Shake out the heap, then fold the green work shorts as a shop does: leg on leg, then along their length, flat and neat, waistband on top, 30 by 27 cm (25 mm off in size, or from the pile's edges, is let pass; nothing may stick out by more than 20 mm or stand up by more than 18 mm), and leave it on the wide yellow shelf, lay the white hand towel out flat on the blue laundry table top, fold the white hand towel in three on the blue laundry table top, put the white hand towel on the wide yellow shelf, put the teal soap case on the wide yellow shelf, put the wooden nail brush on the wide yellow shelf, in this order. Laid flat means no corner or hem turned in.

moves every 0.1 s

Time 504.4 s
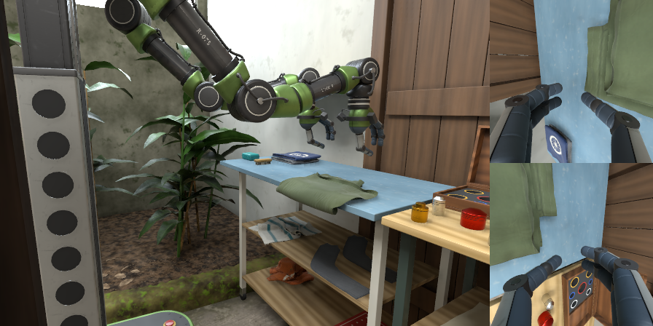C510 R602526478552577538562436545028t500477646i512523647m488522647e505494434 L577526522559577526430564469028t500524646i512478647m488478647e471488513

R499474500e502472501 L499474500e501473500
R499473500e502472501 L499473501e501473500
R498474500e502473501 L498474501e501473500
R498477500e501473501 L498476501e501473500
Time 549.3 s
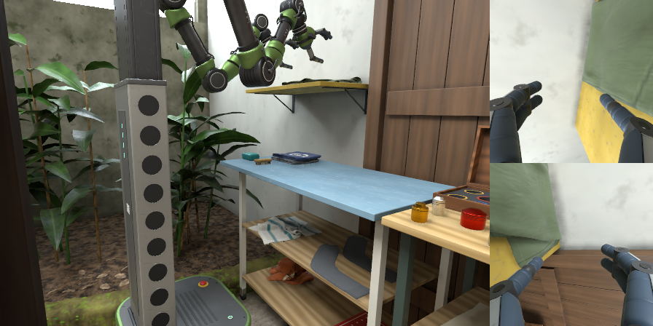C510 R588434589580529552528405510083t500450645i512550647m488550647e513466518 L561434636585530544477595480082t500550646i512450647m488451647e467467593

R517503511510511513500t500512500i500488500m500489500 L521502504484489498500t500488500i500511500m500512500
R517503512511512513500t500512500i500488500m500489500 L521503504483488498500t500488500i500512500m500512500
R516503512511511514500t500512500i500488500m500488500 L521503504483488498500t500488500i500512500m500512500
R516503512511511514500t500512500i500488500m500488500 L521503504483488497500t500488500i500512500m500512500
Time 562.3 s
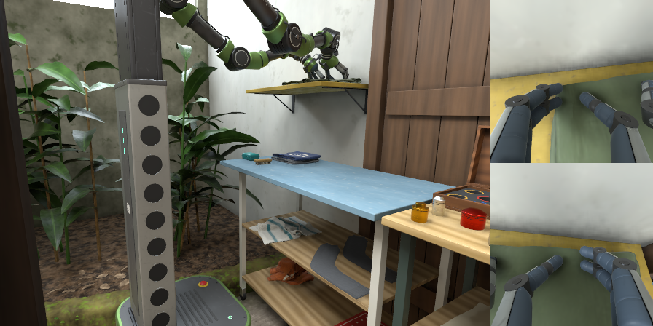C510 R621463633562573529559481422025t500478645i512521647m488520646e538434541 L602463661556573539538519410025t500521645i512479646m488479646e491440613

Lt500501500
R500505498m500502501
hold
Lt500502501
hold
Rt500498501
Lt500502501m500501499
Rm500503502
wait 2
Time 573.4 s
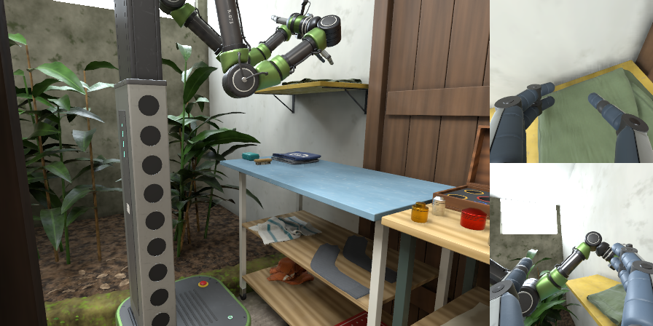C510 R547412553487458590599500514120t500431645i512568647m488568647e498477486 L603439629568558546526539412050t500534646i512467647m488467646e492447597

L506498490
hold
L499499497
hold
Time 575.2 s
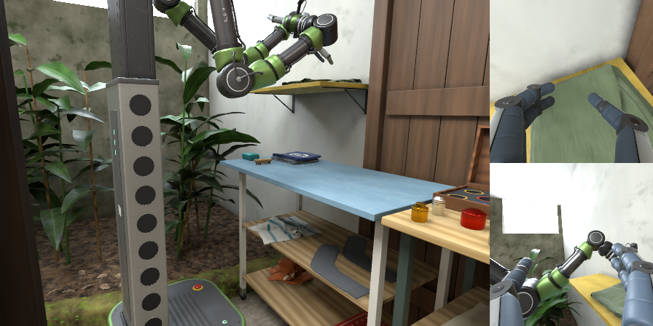C510 R540413546487458590599500515120t500431645i512568647m488568647e492477479 L598439620567558546526539412050t500534646i512467647m488467646e487446589

B449481504
B443479505
B439478505
B440478505
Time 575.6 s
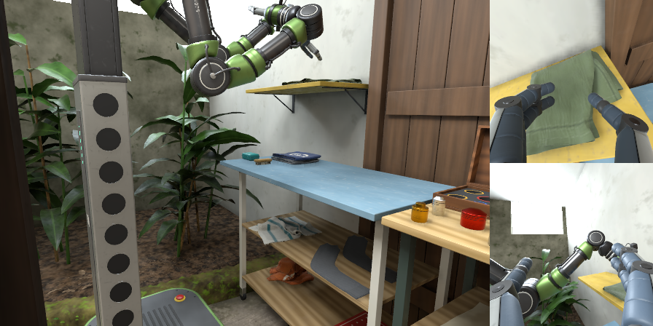C510 R523412525485458589599499516120t500431645i512568647m488568647e477477460 L580438600567558547528539412050t500534646i512467647m488467646e471446570

B442479505
B447480504
B454483504
B463486503
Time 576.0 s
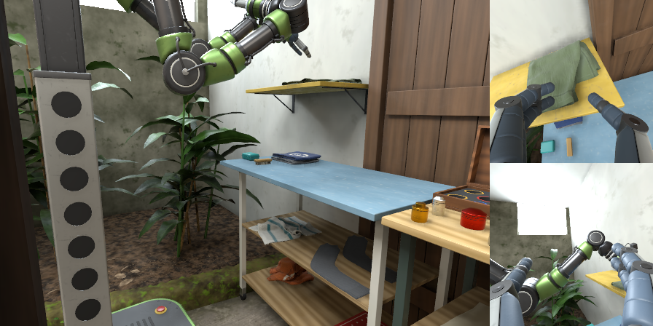C510 R508412507484458589599499517120t500431645i512568647m488568647e464477441 L564438583566557548529540413050t500534646i512467647m488467646e455446551

B473490502
B485494501
hold
hold
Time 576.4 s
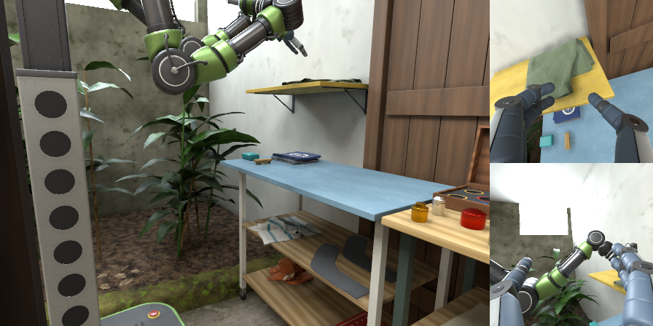C510 R505412503484458589598499517120t500431645i512568647m488568647e459477435 L561438579566557548529540413050t500534646i512467647m488467646e450446544

hold
hold
hold
hold
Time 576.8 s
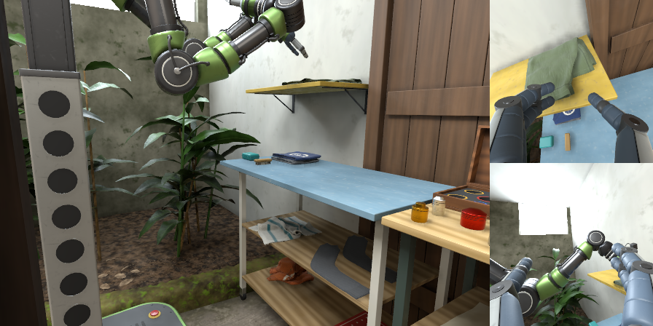C510 R505413504484458589598500517120t500431645i512568647m488568647e459477435 L561439580566558548529539413050t500534646i512467647m488467646e450446545

hold
hold
hold
hold
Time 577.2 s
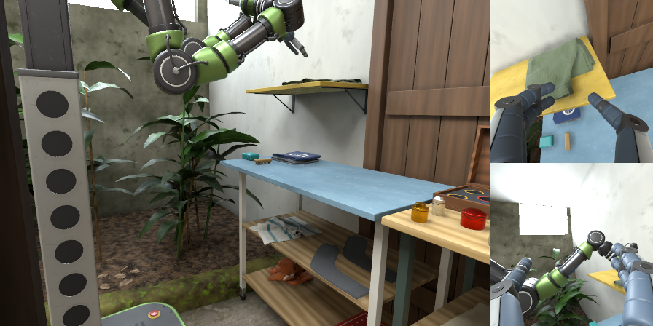C510 R505412503484458589598500517120t500431645i512568647m488568647e459477435 L561439579566558548529539413050t500534646i512467647m488467646e450446544

hold
hold
R501507503499503500500t500503500i500498500m500498500 L489501500499499498500t500503500i500497500m500496500
R506516508497506500500t500512500i500490500m500489500 L480505501498499495500t500512500i500488500m500488500
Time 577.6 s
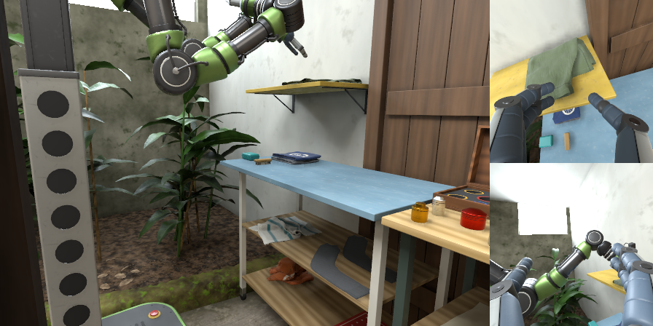C510 R506413504485458590599500517119t500431646i512568647m488568647e458477435 L561439579566557548529539413050t500534646i512467647m488467646e450447544

R513529515494511501500t500512500i500489500 L468512503496498491500t500512500i500488500m500488500
R517538521493514501500t500511500i500490500m500490500 L459517505494497488500
R518544524492517501500t500511499i500490499m500490499 L453521505493496487500
R516546525491517501500t500511500i500490500m500489500 L451523505493496486500m500498500
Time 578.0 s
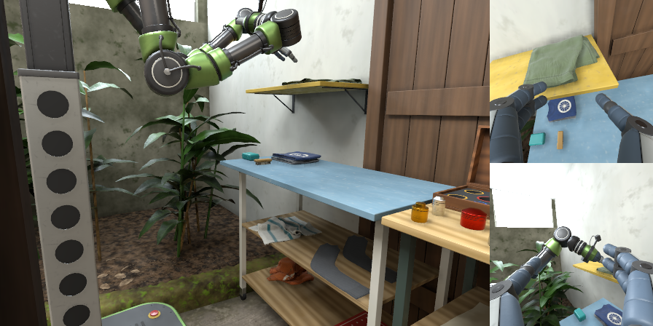C510 R513427512502466594600502499089t500447645i512553647m488553647e454478433 L546445581572551547538528412073t500546646i512455647m488456646e436459543

R514547525490518501500t500505500i500490500m500490500 L452526504493496486500
R512548524490518501500t500504500i500495500m500495500 L452528504493496486500
R509550524490518501500t500501500i500501500m500500499 L453530504493496486500
R506551523491519501500t500506500i500499500m500498500 L453531505493496486500
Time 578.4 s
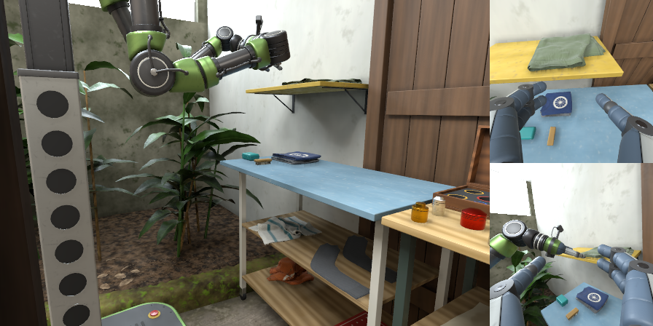C510 R518445520523477595597502477078t500452645i512548647m488547646e446478431 L530455582578542546545513412074t500546646i512455647m488455647e415471538

R500551521491519501500t500501500i500498500m500499500 L454533505494496486500
R495551519491518502500t500503500m500497500 L454535505495496486500
R491551518491517503500t500499500m500499500 L455537505498497488500
R489552518492516504500t500499500 L456539505501498490500
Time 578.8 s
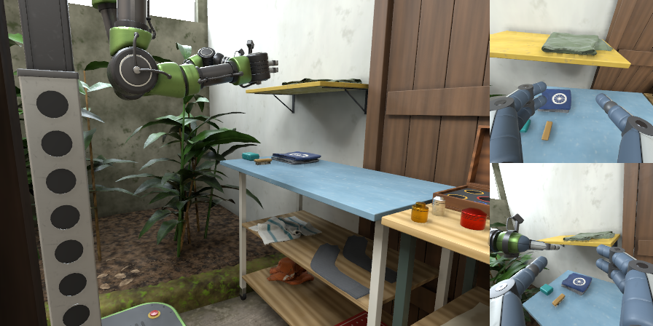C510 R517461527541486590591501459073t500455645i512546647m488545646e437478426 L516466584582533547550501413074t500546646i512455647m488455647e394477529

R487551519494515504500 L458540505503499492500
R486551519494514504500 L459542505504500493500
R486550520494513504500 L461543505504500493500
R486549521494513504500 L462545504504500493500
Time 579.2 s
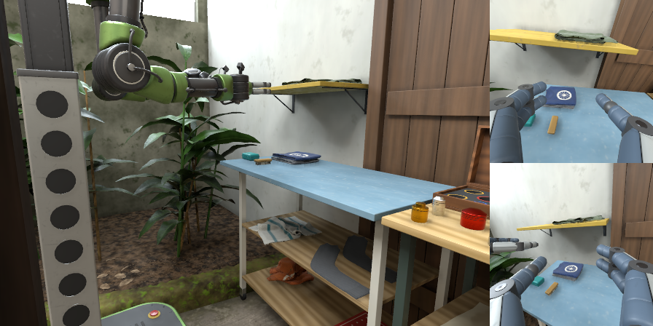C510 R513482535558496581581501442074t500454645i512545647m488545646e433477419 L500482586585523548550500413074t500546646i512455647m488455647e380478520

R485548522495513504500 L463546504504499494500
R485547523495513504500 L464547504504499494500
R485546523495512504500 L466547504504500494500
R485545523495512504500 L468546504504500494500
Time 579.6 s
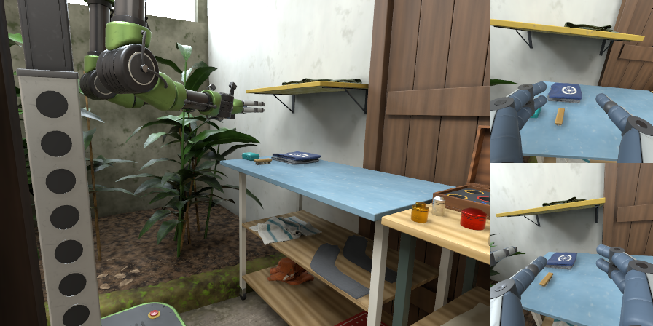C510 R509497542569502572572501431074t500454645i512545647m488545646e437477419 L489497588586515549550500413074t500546646i512455647m488455647e374477513

R487539520495510504500 L473540504503500495500
R489530515496508503500 L479531502503500496500
R493518508 L488518501
hold
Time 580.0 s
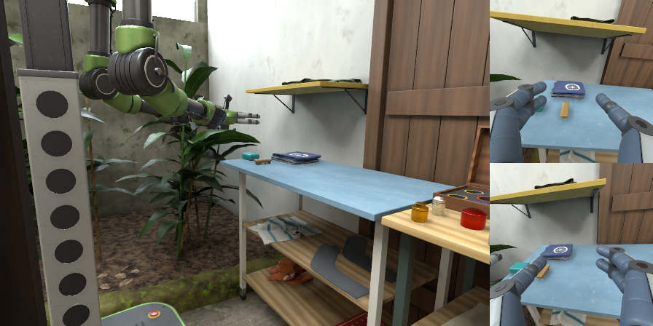C510 R505509548576508564564500423074t500454645i512545647m488545646e442478423 L481509589586508550550500413074t500546646i512455647m488455647e375477511

hold
hold
hold
hold
R500499500
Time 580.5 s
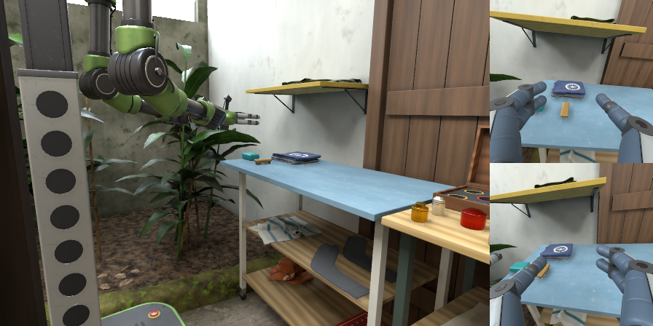C510 R505509548576508564564500424074t500454645i512545647m488545646e442478423 L481509589586509550550500413074t500546646i512455647m488455647e375477511

R501499500
R502500500
hold
hold
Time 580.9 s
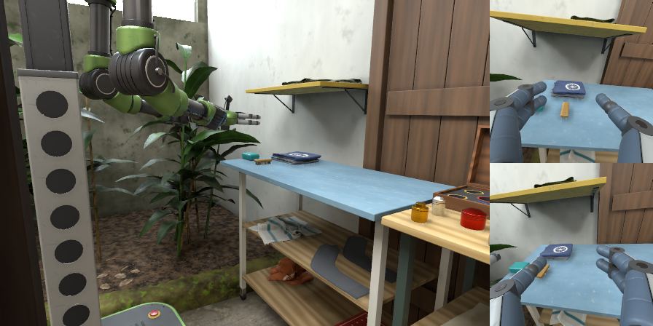C510 R506509548576508564564500424074t500454645i512545647m488545646e442478424 L481509589586509550550500413074t500546646i512455647m488455647e375477511

hold
L500500499
R499501499 L500502499
R499505499e500507499 L499506499e500507500
R499511499e500513499 L499511499e500513500
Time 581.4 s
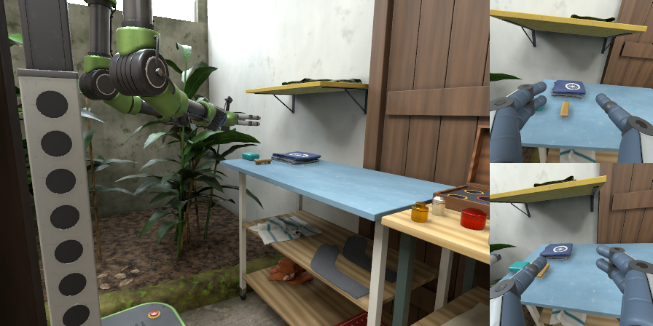C510 R506510548576508564564500424074t500454645i512545647m488545646e442478424 L481510589586509550550500413074t500546646i512455647m488455647e375478511

R500518499e500520499 L499518499e500520499
R499523499e500523500 L499522500e500523500
R499528499e500525501 L499528499e501525501
R499530499e501525501 L500530499e501526501
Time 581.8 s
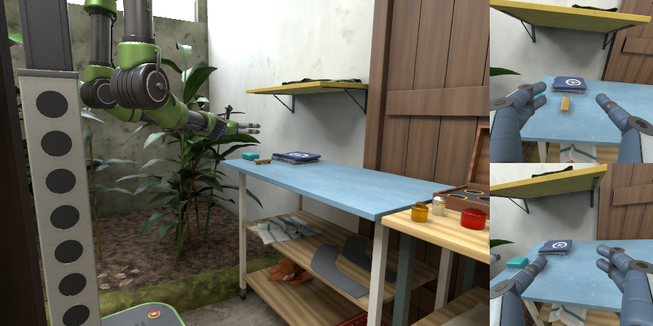C510 R506519548576508564564500424074t500454645i512545647m488545646e442486424 L481519589586509550550500413074t500546646i512455647m488455647e375485511

R499529499e501526501 L500529499e501526501
R500527499e500526501 L499527500e500526501
R499526499e500526500 L499525499e500526500
R499525499e500526500 L499525499e500526500
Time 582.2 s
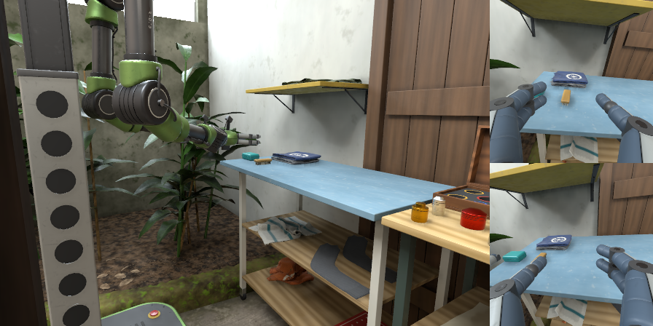C510 R506528548576508564564500424074t500454645i512545647m488545646e442495424 L481528589586509550550500413074t500546646i512455647m488455647e375495512

R499524499e500526500 L499524499e499526500
R500525499e500526500 L499524499e500526500
R500526499e500526500 L500525499e500526500
R499525499e500526500 L500525499e500526500
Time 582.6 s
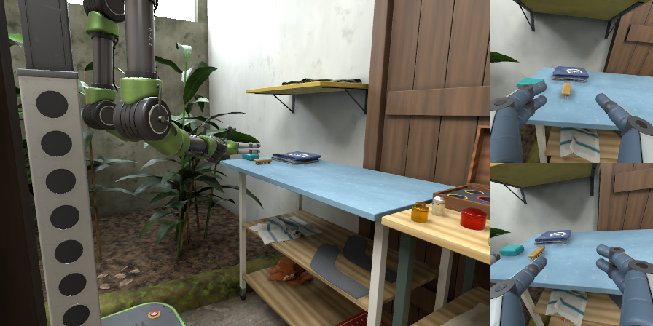C510 R506538548576508564564500424074t500454645i512545647m488545646e442504424 L481538589586509550550500413074t500546646i512455647m488455647e375504512

R499525499e500526500 L500525499e500526500
R499525499e500526500 L499525500e500526500
R499526499e500526500 L499525499e500526500
R499525500e500526500 L499525499e500526500
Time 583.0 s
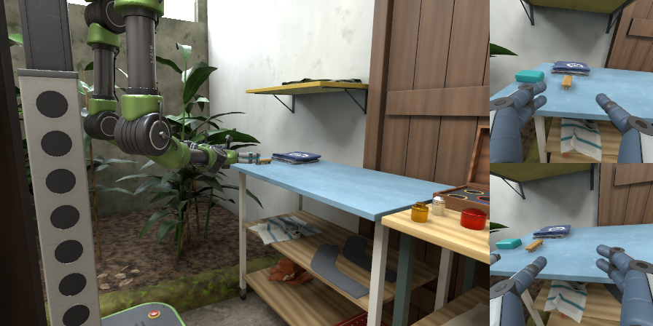C510 R506548548576508564564500424074t500454645i512545647m488545646e442514424 L481548589586509550550500413074t500546646i512455647m488455647e375513512

R499524500e500526500 L499524499e500526500
R499525500e500526500 L499525499e500526500
R500525499e500526500 L499525500e500526500
R500525499e500526500 L499525499e500526500
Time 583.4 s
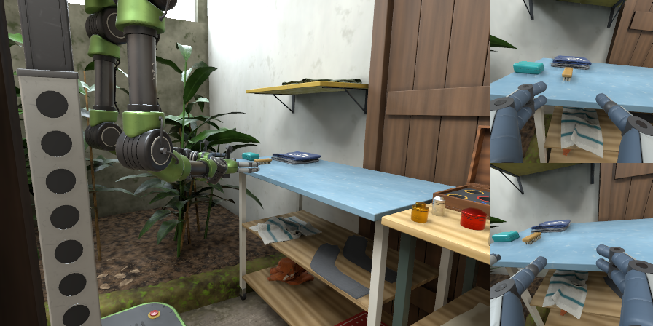C510 R506557548576508564564500424074t500454645i512545647m488545646e442523424 L481557589586509550550500413074t500546646i512455647m488455647e375522512

R500524499e500526499 L500524499e500526500
R499523499e500526499 L500523499e499526499
R499521499e499526498 L500521499e499526499
R499517499e499523498 L499517499e499523498
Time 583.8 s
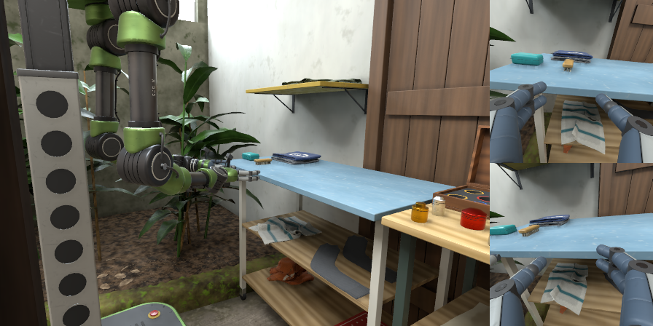C510 R506565548576508564564500424074t500454645i512545647m488545646e442532424 L481565589586509550550500413074t500546646i512455647m488455647e375531512

R499511499e499516499 L499511499e499516499
hold
hold
hold
R500501499 L499501500
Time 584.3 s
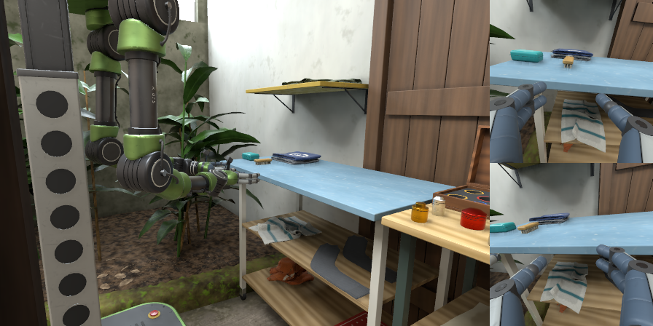C510 R506567548576508564564500424074t500454645i512545647m488545646e442536423 L481567589586509550550500413074t500546646i512455647m488455647e375535511

R500503500e500503500 L500503500e500503500
R500508500e500508500 L500508500e500508500
R499513500e500514500 L500513499e500514500
R499519499e500520500 L499519499e500520500
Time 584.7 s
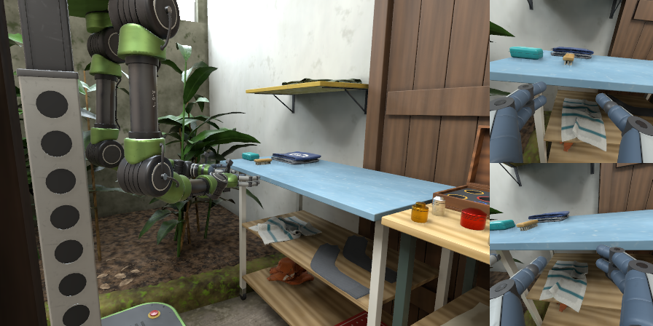C510 R506570548576508564564500424074t500454645i512545647m488545646e442538424 L481570589586509550550500413074t500546646i512455647m488455647e375538511

R499524499e500524500 L499524499e500524500
R499530499e500526501 L499529499e501526501
R499531499e501526502 L499531499e501526501
R500528500e501525501 L500529500e501526501
